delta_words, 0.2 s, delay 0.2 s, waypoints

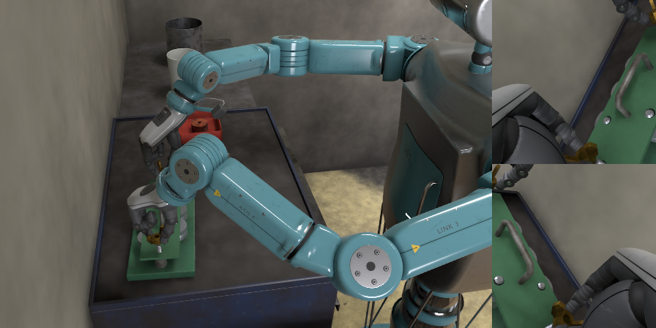R -176 593 832, 0 100 1, -87 0 -50, 6, tips 15 32 124, 15 62 125, 6 44 67. L -159 594 626, 1 100 -1, 94 -1 -35, 6, tips 15 -32 124, 16 -60 126, 7 -46 63. Base. Camera 688, 0 57 82, 100 -1 0

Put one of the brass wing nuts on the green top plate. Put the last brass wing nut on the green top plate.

R right 1 down 11 away 2 close 6t501504499i500496499m500500500 L right 2 down 10 away 1 tipaway 1 tipleft 2 close 6t502489497i501509497m500500500 B500500500
